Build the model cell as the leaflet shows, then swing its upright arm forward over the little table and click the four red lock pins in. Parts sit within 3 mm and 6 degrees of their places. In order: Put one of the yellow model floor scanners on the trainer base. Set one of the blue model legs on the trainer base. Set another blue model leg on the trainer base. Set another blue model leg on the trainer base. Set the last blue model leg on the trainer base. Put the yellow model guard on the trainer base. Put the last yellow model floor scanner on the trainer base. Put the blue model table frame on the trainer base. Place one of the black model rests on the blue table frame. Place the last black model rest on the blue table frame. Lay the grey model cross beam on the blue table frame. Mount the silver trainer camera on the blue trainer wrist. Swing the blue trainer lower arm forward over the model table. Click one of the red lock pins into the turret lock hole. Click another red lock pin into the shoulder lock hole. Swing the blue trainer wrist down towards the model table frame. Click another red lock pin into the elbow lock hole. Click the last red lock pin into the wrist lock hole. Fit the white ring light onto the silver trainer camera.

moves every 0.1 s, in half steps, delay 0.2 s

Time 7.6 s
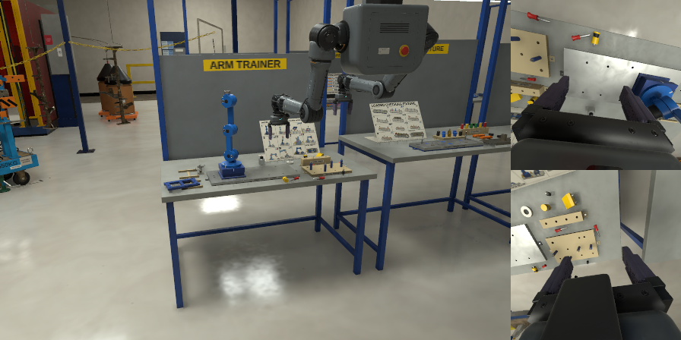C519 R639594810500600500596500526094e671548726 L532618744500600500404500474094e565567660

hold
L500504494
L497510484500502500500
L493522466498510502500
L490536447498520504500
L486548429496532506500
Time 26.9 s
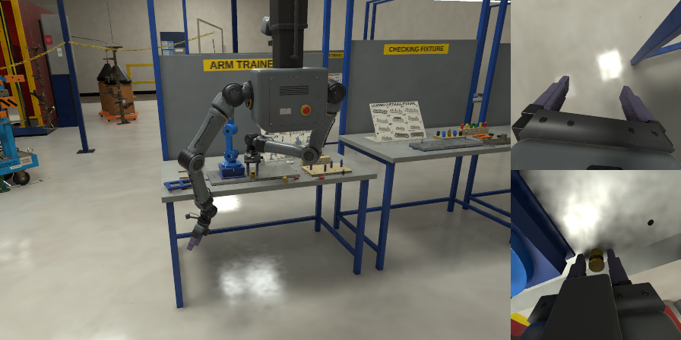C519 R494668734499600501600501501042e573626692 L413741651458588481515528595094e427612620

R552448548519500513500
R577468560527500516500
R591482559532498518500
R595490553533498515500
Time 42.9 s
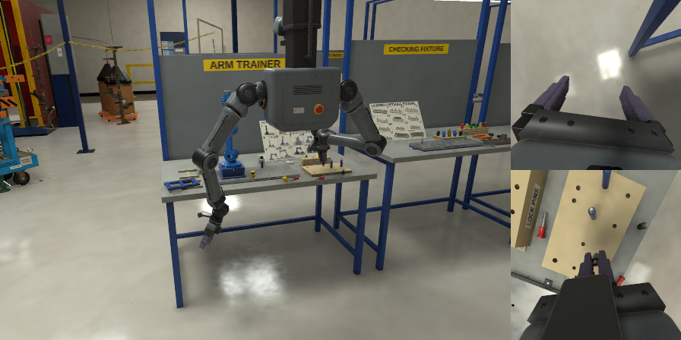C519 R599657764523594525577498437013e651617692 L428741655458588481515528595094e442612625

R402506550496450500500
R399506546496446500500
R399504542496444502500
R401502536498444502500
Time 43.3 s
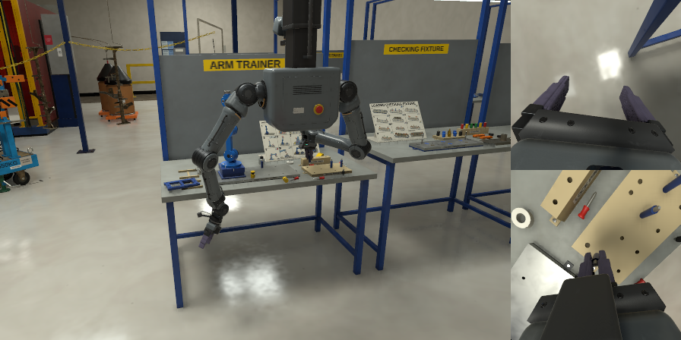C519 R578657775514595528595496469013e633624699 L428741655458588480515528595094e442612625

R402502530500442502500
R400502528500442504500
R398500524502444506500
R395502520504446506500
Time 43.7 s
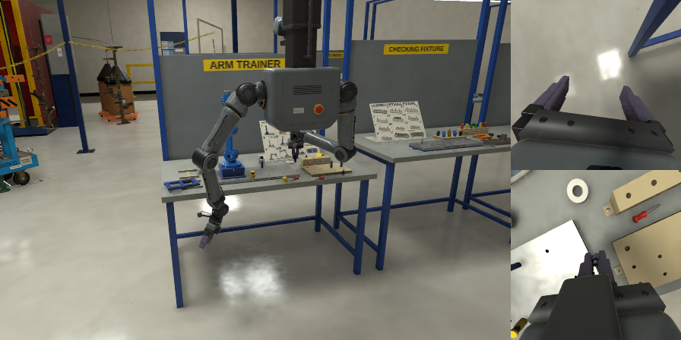C519 R555658783499595530599497512013e613627700 L428741655458588480515528595094e442612625

R401510516504454506500
R415518513504462504500
R442522507504476504500
R470522502502490502500
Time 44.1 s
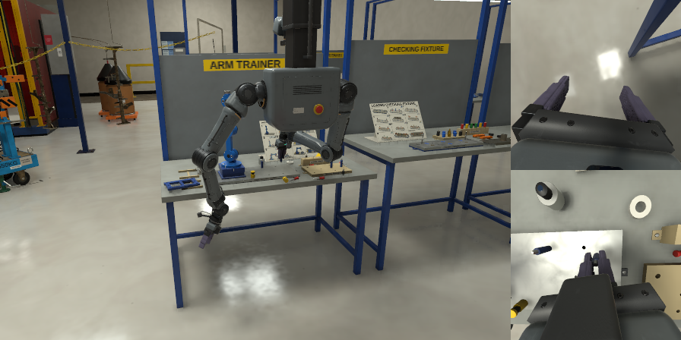C519 R534660786485594529589499546013e598627701 L428741655458588481515528595094e442612625

R492514501
R500504500
hold
hold
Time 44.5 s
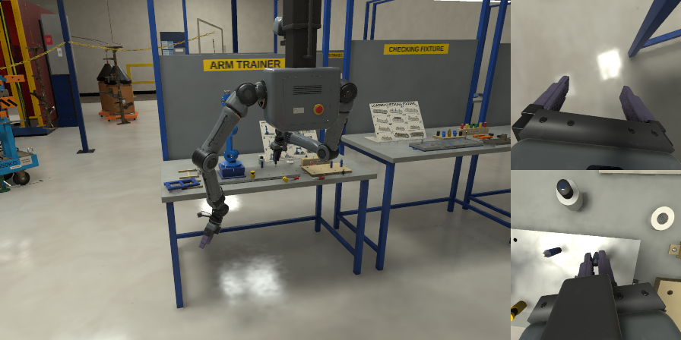C519 R530663787483594530586500550013e596626701 L428741656458588481515528595094e442612625

R498502500
R498504500498500498500
R498508500
R498512500
R500514500
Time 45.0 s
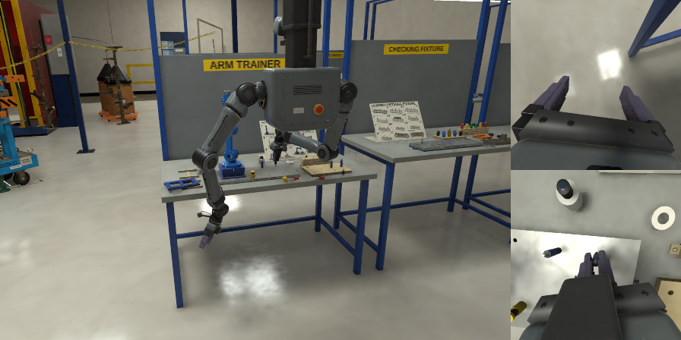C519 R530663787484594529586499550013e595626702 L428741655458588480515528595094e442612625

R502514500
R502514500
R502516498
hold
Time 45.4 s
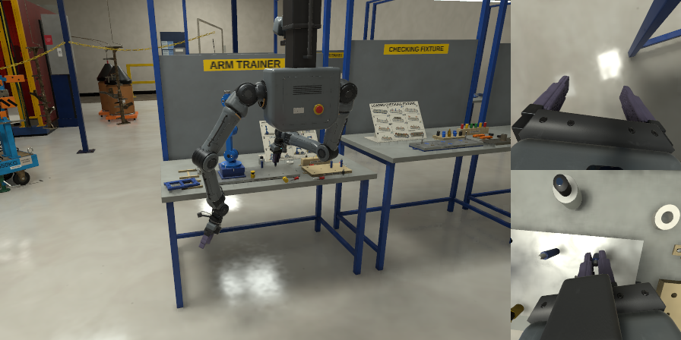C519 R529666787484594529586499550013e595626701 L428741655458588481515528595094e442612625

R502504498
hold
hold
R502504498500500498518
hold
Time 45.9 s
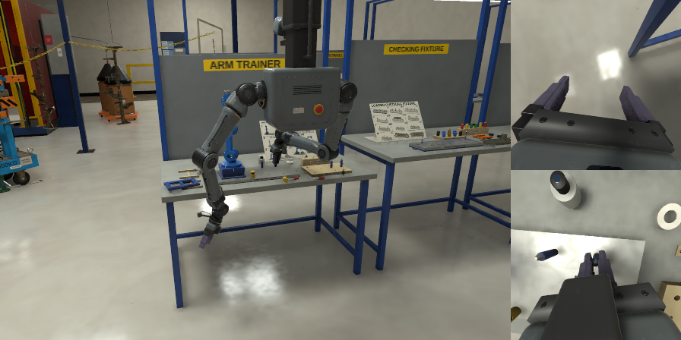C519 R529668787484594529586500550013e596626701 L428741656458588481515528595094e442612625

hold
R502504498498500500500
hold
hold
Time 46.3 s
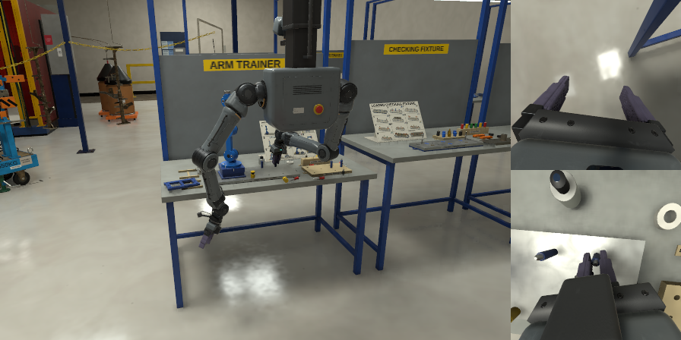C519 R530668787484594529586499550025e596626701 L428741656458588481515528595094e442612625

R500494500
R502484496
R505470492500500500506
R509454487
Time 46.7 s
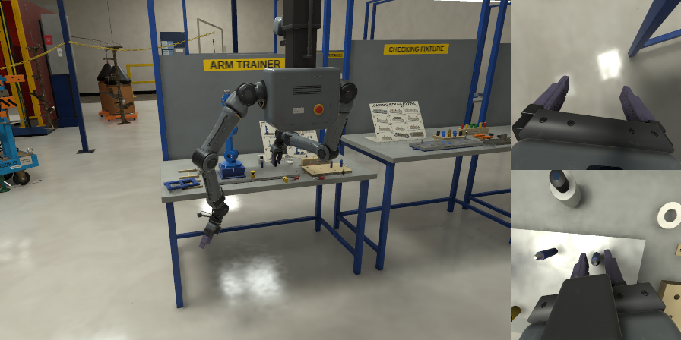C519 R530667786484594529586499550031e596626701 L428741656458588481515528595094e442612625

R527448484500504502500
R551454480498508506500
R572472476497514508500
R586496477497522508500
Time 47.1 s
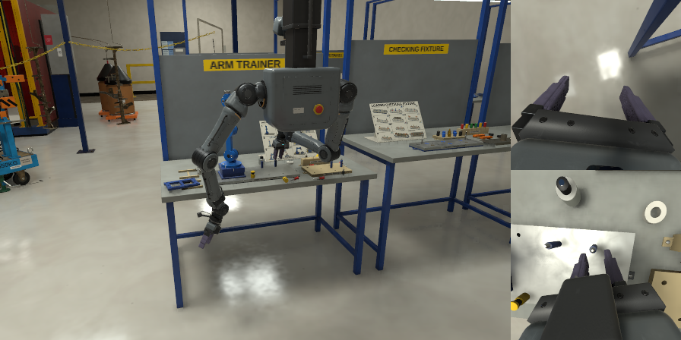C519 R536656783483594529588502548038e598628697 L428741656458588481515528595094e442612625

R587512483496522506500
R579516488498518502500
R559512491500512500500
R540510495500506500500
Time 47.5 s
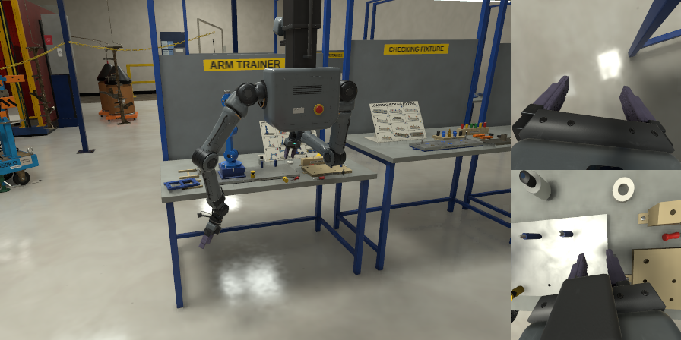C519 R554657779482594529594507534037e603630684 L428741655458588480515528595094e442612625

R522506498
hold
hold
R500500500
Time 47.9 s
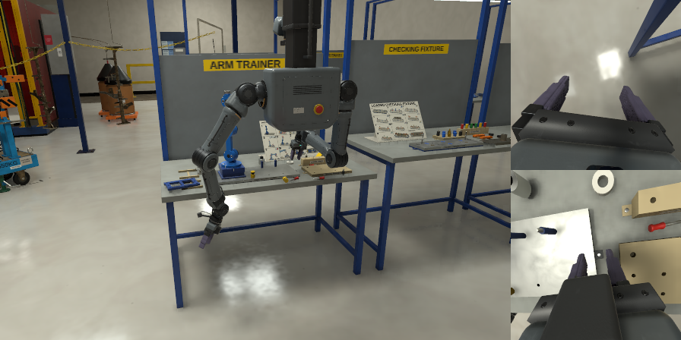C519 R560659778483594530595507532037e603630681 L428741655458588480515528595094e442612625

hold
B500496500
B500484500
B500471500
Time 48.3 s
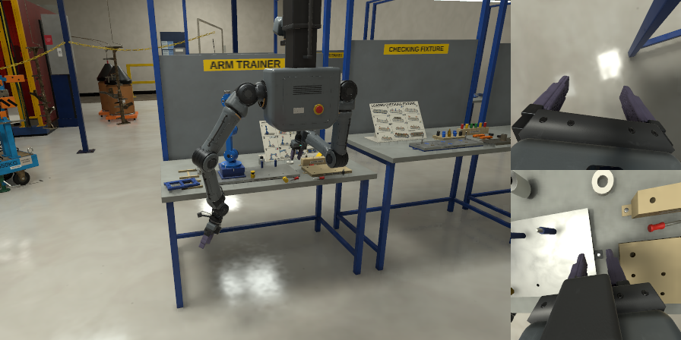C519 R560659778483594530595507532037e603630681 L428741655458588480515528595094e442612625

B500466500
B500472500
B499486500
hold
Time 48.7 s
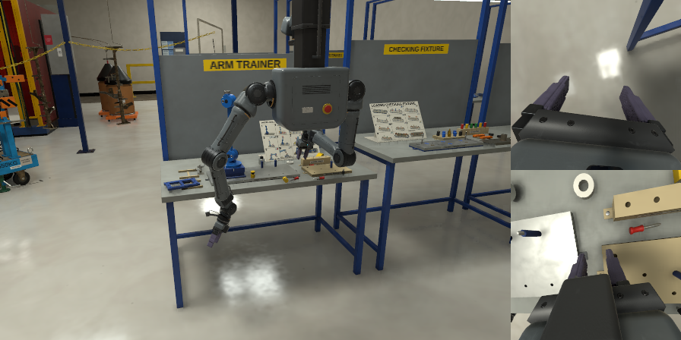C519 R575658782484594530595506532037e616630684 L443741660458589481516528595094e454612628

hold
hold
hold
hold
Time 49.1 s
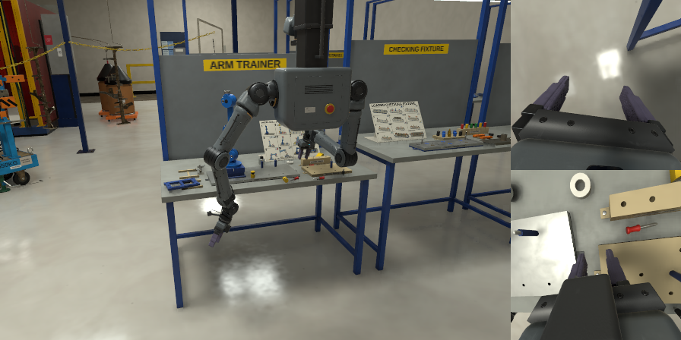C519 R573659781483594530595507532037e617630684 L440741658457588480515528595094e455612628

hold
hold
hold
hold
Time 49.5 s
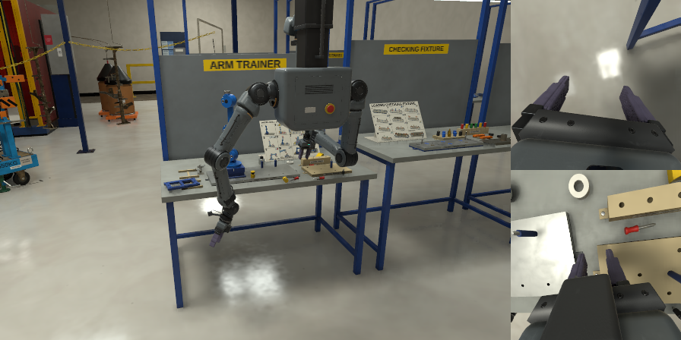C519 R573659781483594530595507532037e617630684 L441741659458588480515528595094e455612628

R512498499
R526496496500502500500
R551492490500508500500
R573488484500512500500
